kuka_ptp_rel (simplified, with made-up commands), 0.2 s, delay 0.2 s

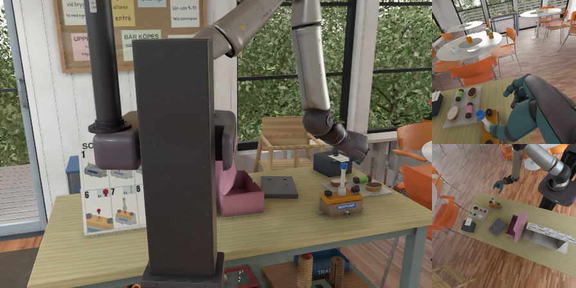R joints 65 54 -9 118 -25 -51 71, 301 -445 226, 70 -6 -71, -9 -100 0, 40, tips 15 9 124, 15 84 125, 7 43 74, -10 40 66, -21 39 60. Torso joints 907. Base. Camera -823 -139 589, 96 8 -28, 8 -100 -2

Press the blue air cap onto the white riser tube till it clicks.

END
